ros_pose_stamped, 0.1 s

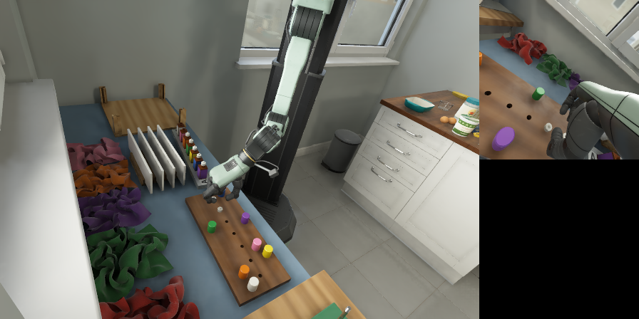R 645 -40 59, 2 -4 -100, 72 -69 4, 18, tips 22 30 129, 23 83 130, 8 53 90, -13 49 80. Base. Camera 1262 152 709, -79 -20 -58, -36 92 17
pose: {position: {x: 0.6446, y: -0.0401, z: 0.0587}, orientation: {x: 0.919, y: 0.393, z: 0.001, w: 0.024}}
gripper: {position: 0.0182}
thumb: {thumb_x: 0.0221, thumb_y: 0.0302, thumb_z: 0.1287}
index: {index_x: 0.0230, index_y: 0.0826, index_z: 0.1302}
middle: {middle_x: 0.0077, middle_y: 0.0525, middle_z: 0.0897}
ring: {ring_x: -0.0132, ring_y: 0.0486, ring_z: 0.0801}
base: {forward: 0.0000, left: 0.0000, turn_left: 0.000}

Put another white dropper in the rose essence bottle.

pose: {position: {x: 0.6465, y: -0.0384, z: 0.0417}, orientation: {x: 0.919, y: 0.394, z: 0.006, w: 0.023}}
gripper: {position: 0.0184}
thumb: {thumb_x: 0.0222, thumb_y: 0.0297, thumb_z: 0.1287}
middle: {middle_x: 0.0077, middle_y: 0.0525, middle_z: 0.0898}
ring: {ring_x: -0.0132, ring_y: 0.0486, ring_z: 0.0802}
base: {forward: 0.0000, left: 0.0001, turn_left: 0.000}
